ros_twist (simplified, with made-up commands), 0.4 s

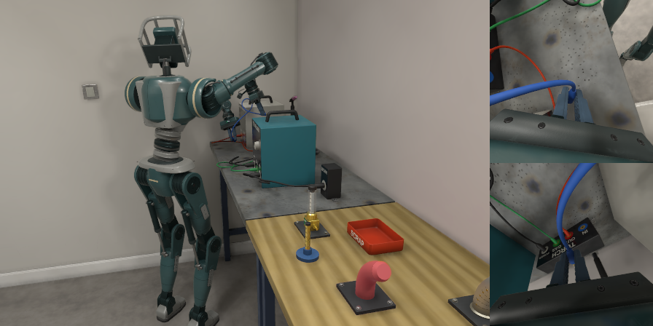R 489 -236 1121, 20 -33 -92, 90 43 5, 12. L 480 -37 952, -26 -41 -87, -31 89 -33, 13. Base. Camera -1248 -1305 1487, 78 54 -30, 56 -83 -3

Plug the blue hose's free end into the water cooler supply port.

right_twist: {linear: {x: 0.018, y: 0.017, z: -0.148}, angular: {x: -0.02, y: 0.03, z: 0.32}}
right_gripper: {position: 0.000}
left_twist: {linear: {x: 0.027, y: 0.040, z: -0.004}, angular: {x: 0.07, y: -0.50, z: -0.48}}
left_gripper: {position: 0.000}
cmd_vel: {linear: {x: 0.000, y: 0.000}, angular: {z: 0.000}}
